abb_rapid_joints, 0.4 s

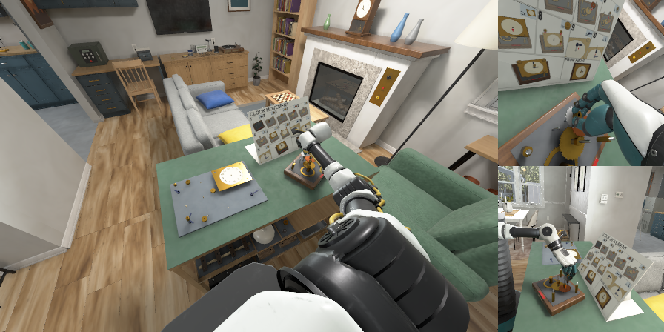R joints 15 53 66 27 -59 41, 432 -695 108, 2 1 -100, 60 -80 1, 5, tips 15 36 125, 25 54 126, 6 57 125, -10 43 56, -22 42 51. Torso joints 444. Base. Head -35 46. Camera 57 -54 698, 57 -40 -72, -58 -81 0
MoveAbsJ [14.9,52.7,66.4,27.4,-59.3,41.3], vmax, fine, tool0;
g_MoveTo 4.7;
Set_thumb [15.2,35.8,124.6];
Set_index [24.6,54.3,126.3];
Set_middle [6.2,56.8,124.7];
Set_ring [-10.3,42.7,55.8];
Set_little [-21.9,41.7,51.1];
Set_torso [444.0];
Set_base [0.0,0.0,0.0];
Set_head [-35.5,45.8];

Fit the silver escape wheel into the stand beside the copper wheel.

MoveAbsJ [15.1,51.7,65.0,26.6,-58.0,40.9], vmax, fine, tool0;
g_MoveTo 0.0;
Set_thumb [17.2,48.8,120.6];
Set_index [22.0,45.1,123.0];
Set_middle [6.3,52.3,122.9];
Set_ring [-10.6,43.0,55.5];
Set_little [-21.3,40.9,51.3];
Set_base [0.1,0.1,0.0];
